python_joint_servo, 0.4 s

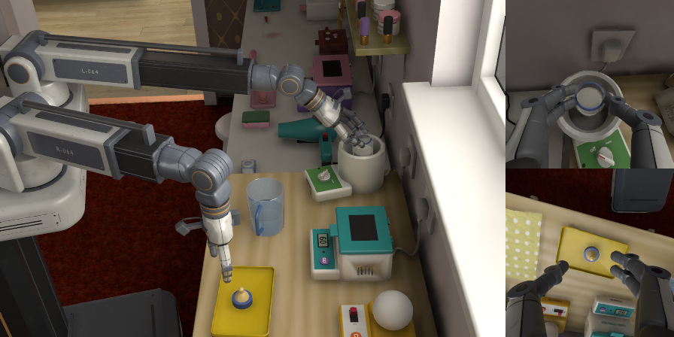R joints 38 92 75 0 -92 -132, 439 -473 994, -1 1 -100, -6 100 1, 61, tips 0 -40 145, 12 38 147, -12 38 146. L joints -19 85 263 0 -39 89, 861 -114 997, 68 -24 -69, -34 -94 -1, 33, tips 0 26 145, 12 -24 146, -12 -26 146. Torso joints 715. Camera 392 -1410 1930, 11 79 -60, 98 -19 -7
right.servo_j([0.663, 1.600, 0.075, 0.004, -1.613, -2.298])
right.gripper.move(0.061)
right.move_thumb(0.000, -0.040, 0.145)
right.move_index(0.012, 0.038, 0.147)
right.move_middle(-0.012, 0.038, 0.146)
left.servo_j([-0.336, 1.485, 0.263, 0.004, -0.675, 1.554])
left.gripper.move(0.033)
left.move_thumb(0.000, 0.026, 0.145)
left.move_index(0.012, -0.024, 0.146)
left.move_middle(-0.012, -0.026, 0.146)
torso.move(0.715)

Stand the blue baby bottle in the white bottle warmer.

left.servo_j([-0.336, 1.488, 0.263, 0.004, -0.677, 1.553])
left.gripper.move(0.042)
left.move_thumb(0.000, 0.031, 0.144)
left.move_index(0.012, -0.028, 0.146)
left.move_middle(-0.012, -0.031, 0.145)
